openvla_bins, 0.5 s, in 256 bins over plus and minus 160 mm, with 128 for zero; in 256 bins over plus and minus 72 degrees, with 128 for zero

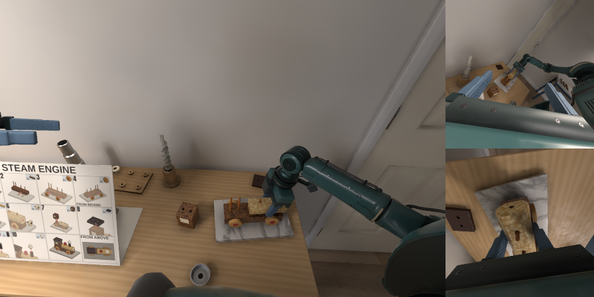R 145 184 665, -21 74 64, 7 66 -75, 49. L -326 -32 369, 91 0 41, 40 25 -88, 110. Base. Head -17 41. Camera 1432, 0 -75 -66

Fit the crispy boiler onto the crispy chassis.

128 131 132 129 127 128 102 128 128 128 128 128 128 255 128 128 128 128 128
